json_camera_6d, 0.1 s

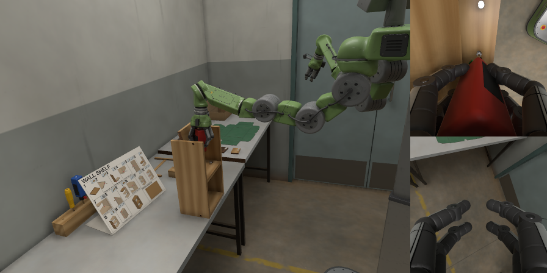R 672 -376 1798, -1 64 77, 62 -60 51, 21, tips 19 -19 147, 18 19 147, -18 19 147, -18 -18 147. L -19 40 1321, 0 96 29, 93 11 -36, 22, tips 20 17 144, 18 -20 146, -18 -16 144, -18 15 144. Base. Camera 862, -8 -93 -35
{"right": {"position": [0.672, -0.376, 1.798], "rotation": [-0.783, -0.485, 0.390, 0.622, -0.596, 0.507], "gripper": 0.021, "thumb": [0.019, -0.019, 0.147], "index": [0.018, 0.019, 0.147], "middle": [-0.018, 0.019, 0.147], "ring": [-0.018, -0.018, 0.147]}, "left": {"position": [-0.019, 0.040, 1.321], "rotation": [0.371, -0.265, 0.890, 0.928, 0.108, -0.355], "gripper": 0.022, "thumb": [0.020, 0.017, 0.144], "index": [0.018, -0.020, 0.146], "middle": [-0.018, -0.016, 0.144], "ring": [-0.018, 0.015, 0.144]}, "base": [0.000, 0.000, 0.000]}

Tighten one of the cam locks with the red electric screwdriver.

{"right": {"position": [0.672, -0.376, 1.798], "rotation": [-0.783, -0.485, 0.390, 0.622, -0.596, 0.508], "gripper": 0.021, "thumb": [0.019, -0.019, 0.147], "index": [0.018, 0.019, 0.147], "middle": [-0.018, 0.019, 0.147], "ring": [-0.018, -0.018, 0.146]}, "left": {"position": [-0.020, 0.041, 1.322], "rotation": [0.372, -0.268, 0.889, 0.928, 0.106, -0.357], "gripper": 0.007, "thumb": [0.018, -0.016, 0.124], "index": [0.017, 0.029, 0.111], "middle": [-0.019, 0.028, 0.112], "ring": [-0.019, -0.028, 0.113]}, "base": [0.000, 0.000, 0.000]}
